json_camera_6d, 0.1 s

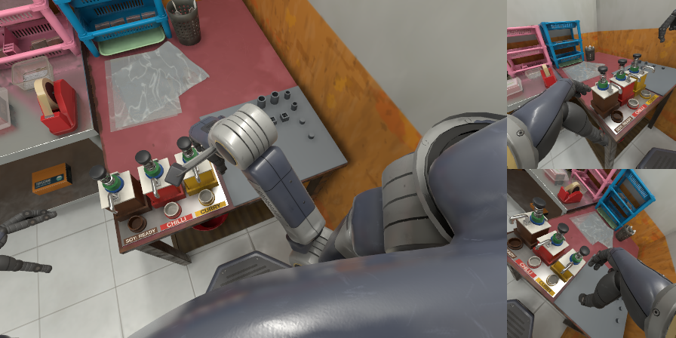R -94 -26 552, -1 44 90, -60 -72 34, 62, tips 15 8 124, 24 85 126, 6 86 125, -10 40 66, -21 39 60. L -464 163 556, 55 11 83, 8 98 -18, 96, tips 15 12 123, 21 -106 124, 4 -106 125, -13 -107 122, -28 -104 102. Base. Head -22 64. Camera 764, 0 -44 -90
{"right": {"position": [-0.094, -0.026, 0.552], "rotation": [-0.797, 0.540, -0.270, -0.603, -0.719, 0.344], "gripper": 0.062, "thumb": [0.015, 0.008, 0.124], "index": [0.024, 0.085, 0.126], "middle": [0.006, 0.086, 0.125], "ring": [-0.010, 0.040, 0.066], "little": [-0.021, 0.039, 0.060]}, "left": {"position": [-0.464, 0.163, 0.556], "rotation": [0.830, -0.165, -0.533, 0.076, 0.980, -0.185], "gripper": 0.096, "thumb": [0.015, 0.012, 0.123], "index": [0.021, -0.106, 0.124], "middle": [0.004, -0.106, 0.125], "ring": [-0.013, -0.107, 0.122], "little": [-0.028, -0.104, 0.102]}, "base": [0.000, 0.000, 0.000], "head": [-0.377, 1.118]}

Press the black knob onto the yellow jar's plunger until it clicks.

{"done": true}
